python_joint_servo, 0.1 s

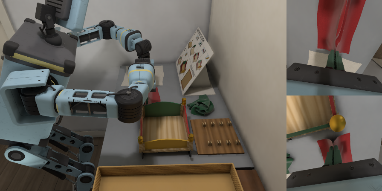R joints 115 23 -90 98 -95 89 -2, 497 -65 842, -1 0 -100, -98 22 0, 2. L joints 122 32 -98 93 91 -83 -41, 543 151 841, -1 0 -100, -98 22 1, 3. Torso joints 356. Base. Camera 351 -964 1527, 12 81 -58, 98 -20 -7
right.servo_j([2.015, 0.399, -1.564, 1.708, -1.655, 1.559, -0.043])
right.gripper.move(0.002)
left.servo_j([2.129, 0.561, -1.714, 1.629, 1.589, -1.441, -0.723])
left.gripper.move(0.003)
torso.move(0.356)
base.move(0.000, 0.000, 0.000)

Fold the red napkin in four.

right.servo_j([2.044, 0.391, -1.541, 1.654, -1.624, 1.588, -0.090])
right.gripper.move(0.000)
left.servo_j([2.152, 0.532, -1.690, 1.564, 1.616, -1.479, -0.761])
left.gripper.move(0.006)
